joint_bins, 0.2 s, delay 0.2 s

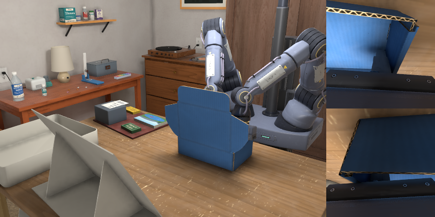R joints -27 40 -11 108 -79 26 85, 545 -103 22, 55 -8 -83, 1 100 -10, 0. L joints -14 44 7 91 -45 51 51, 538 96 24, 21 10 -97, -6 99 9, 0. Torso joints 463. Base. Camera 1479 533 570, -72 -61 -33, -64 77 -1

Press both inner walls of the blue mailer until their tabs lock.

128 128 128 128 127 127 128 0 118 122 116 145 108 105 151 1 128 128 128 128
